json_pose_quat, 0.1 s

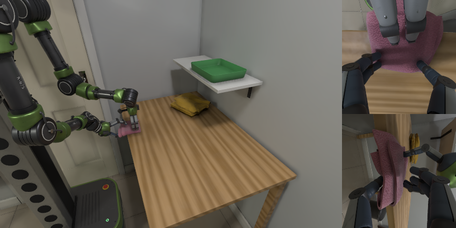R 375 81 802, 95 17 -26, 26 5 97, 45, tips 0 -32 146, 12 31 147, -12 31 147. L 445 80 810, 0 -1 -100, 7 100 -1, 76, tips 0 48 145, 12 -46 147, -12 -46 146. Base. Camera 367 -887 1457, 27 81 -52, 94 -33 -3
{"right": {"position": [0.375, 0.081, 0.802], "rotation": [0.392, 0.510, 0.608, 0.465], "gripper": 0.045, "thumb": [0.000, -0.032, 0.146], "index": [0.012, 0.031, 0.147], "middle": [-0.012, 0.031, 0.147]}, "left": {"position": [0.445, 0.080, 0.810], "rotation": [0.001, 0.034, 0.999, -0.003], "gripper": 0.076, "thumb": [0.000, 0.048, 0.145], "index": [0.012, -0.046, 0.147], "middle": [-0.012, -0.046, 0.146]}, "base": [0.000, 0.000, 0.000]}

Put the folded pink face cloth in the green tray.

{"right": {"gripper": 0.046, "index": [0.012, 0.031, 0.146]}, "left": {"position": [0.443, 0.081, 0.808], "rotation": [-0.001, 0.034, 0.999, -0.001], "gripper": 0.075, "thumb": [0.000, 0.047, 0.146], "middle": [-0.012, -0.046, 0.147]}}
